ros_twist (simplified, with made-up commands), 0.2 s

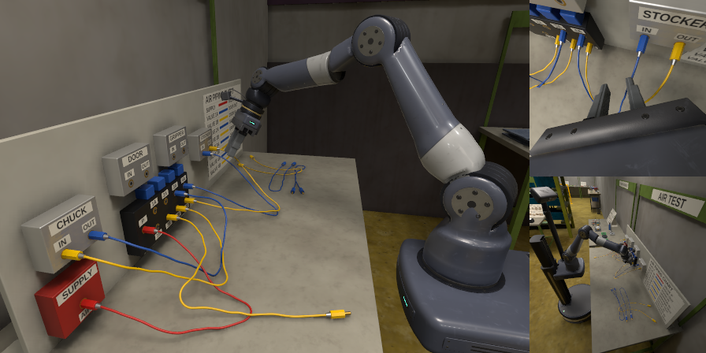R 644 -214 187, 43 25 -87, 52 -86 1, 30. Base. Camera 343 639 458, 21 -91 -37, -97 -22 0

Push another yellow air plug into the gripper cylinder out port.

twist: {linear: {x: -0.170, y: 0.201, z: -0.059}, angular: {x: 0.02, y: 0.01, z: 1.45}}
gripper: {position: 0.030}
cmd_vel: {linear: {x: 0.000, y: 0.000}, angular: {z: 0.00}}
